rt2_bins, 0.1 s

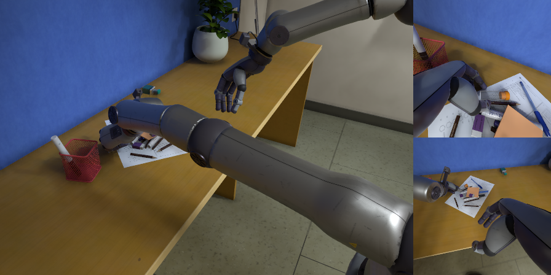R 585 93 180, -27 46 -84, 94 -6 -34, 45, tips 16 21 136, 25 82 138, 5 82 138, -15 83 134. L 834 317 16, 52 -39 -76, -41 -89 19, 9, tips 17 -29 137, 24 -73 138, 5 -37 98, -11 -31 89. Camera -34 653 611, 66 -52 -54, -61 -80 3

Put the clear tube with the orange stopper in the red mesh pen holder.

0 128 128 128 128 128 128 146 128 128 128 128 128 128 128 128 128 128 128 128 128 128 128 128 128 128 238 128 125 128 128 130 128 128 128 128 128 128 128
